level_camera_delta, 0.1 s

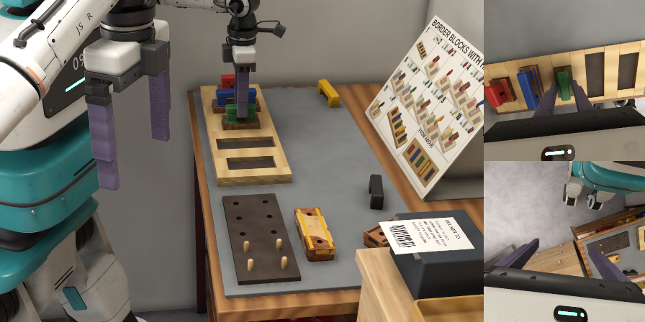R -132 437 769, 0 100 0, 36 0 93, 128. L 10 692 1449, 0 100 0, 13 0 -99, 39. Base. Camera 1591, 1 50 87, 100 -2 0

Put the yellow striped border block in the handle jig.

R500500500 L500500500500500500500
